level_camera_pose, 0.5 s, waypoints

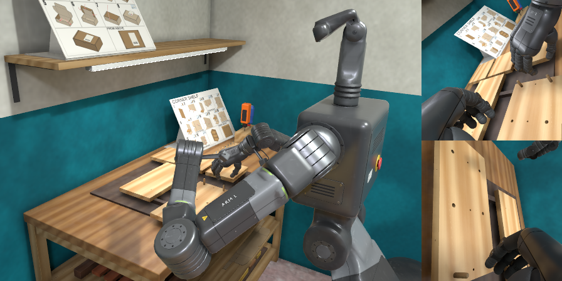R 76 584 1248, -11 89 44, -97 0 -23, 37, tips 15 20 124, 21 73 125, 4 73 125, -12 73 122, -28 75 109. L -44 525 1069, -2 97 26, 8 26 -96, 70, tips 15 -4 124, 21 -89 125, 4 -89 125, -13 -90 121, -28 -92 108. Base. Camera 689, 1 34 94, 100 -3 0
R519646562489589544403500477037t500500500i500500500m500500500r500500500l500500500 L489631517498597526508526404070t500500500i500500500m500500500r500500500l500500500 B500500500

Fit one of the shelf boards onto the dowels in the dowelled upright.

R524645570477569568403476491034t500502501i500499500m500498500r500499500 L489631517498597526508526404069t500500501l500501500
